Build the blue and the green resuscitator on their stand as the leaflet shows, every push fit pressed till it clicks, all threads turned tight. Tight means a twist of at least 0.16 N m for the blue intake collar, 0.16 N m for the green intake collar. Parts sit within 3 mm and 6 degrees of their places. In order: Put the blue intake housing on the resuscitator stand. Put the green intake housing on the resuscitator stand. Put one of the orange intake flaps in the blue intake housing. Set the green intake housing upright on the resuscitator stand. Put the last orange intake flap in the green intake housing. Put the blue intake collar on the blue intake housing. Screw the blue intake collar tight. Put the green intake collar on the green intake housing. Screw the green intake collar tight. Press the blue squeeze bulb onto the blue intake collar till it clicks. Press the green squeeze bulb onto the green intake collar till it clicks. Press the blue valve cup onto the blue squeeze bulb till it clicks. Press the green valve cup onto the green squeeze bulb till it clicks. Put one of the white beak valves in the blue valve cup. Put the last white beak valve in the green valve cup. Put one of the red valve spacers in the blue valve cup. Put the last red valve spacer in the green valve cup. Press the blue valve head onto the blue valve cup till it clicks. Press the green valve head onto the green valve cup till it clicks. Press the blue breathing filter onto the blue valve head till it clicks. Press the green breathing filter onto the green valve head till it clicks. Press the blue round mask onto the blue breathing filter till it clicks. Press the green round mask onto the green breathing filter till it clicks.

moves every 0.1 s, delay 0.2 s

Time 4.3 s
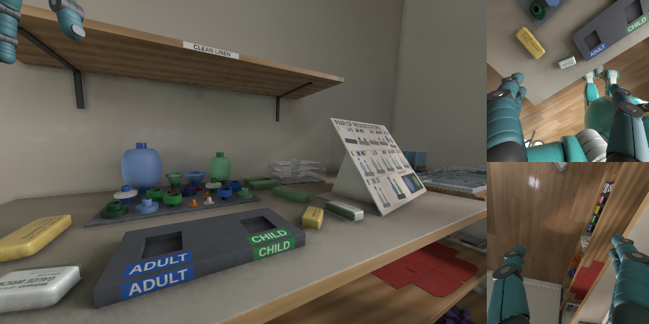C506 R610517287500600500433500574126t500425646i512574647m488574647e641453219 L444471301500600500596500473126t500575645i512426647m488426647e382448282

B503516480
B503512485
B502507491
hold
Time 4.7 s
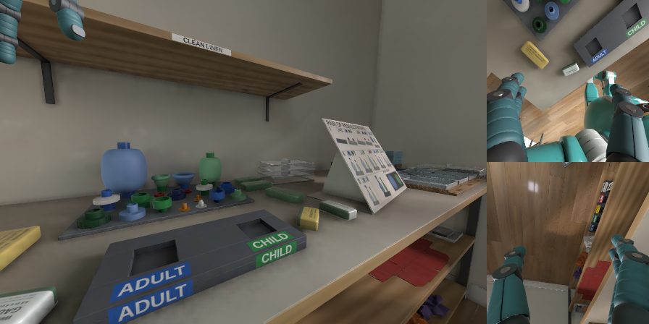C506 R610517287500600500433500574126t500425646i512574647m488574647e640453219 L444471301500600500596500473126t500575645i512426647m488426647e382448283

hold
L502501501t500499500i500501500m500501500
L505507512500497500500t500491500i500509500m500509500
L510515524501495500500t500488500i500512500m500512500
